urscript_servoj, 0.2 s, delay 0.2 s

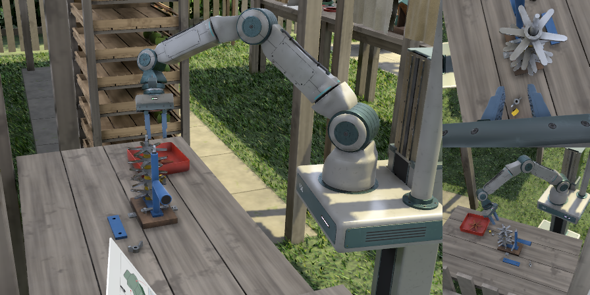R joints 42 45 12 73 13 77 53, 572 -258 190, 0 43 -90, 100 1 0, 36. Torso joints 509. Camera 668 1321 791, -17 -91 -38, -98 18 1
servoj([0.7282, 0.7938, 0.2137, 1.2704, 0.2269, 1.3399, 0.9253])
rq_move(172)
set_torso([0.509])

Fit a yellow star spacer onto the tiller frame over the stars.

servoj([0.6819, 0.8187, 0.1628, 1.3355, 0.0483, 1.1567, 0.7598])
